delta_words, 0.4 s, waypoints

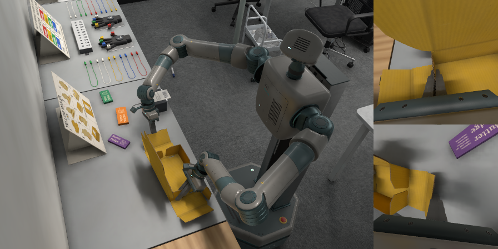R -113 1402 1139, 16 92 -35, -41 38 83, 0. L 16 1408 791, -50 84 -23, -41 0 91, 3. Base. Camera 1427, 3 75 66, 100 -4 0

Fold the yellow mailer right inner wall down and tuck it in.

R right 10 up 4 near 23 tipnear 3 tipright 2 L left 1 down 12 away 2 cw 1 tipright 1 open 1 B500500501
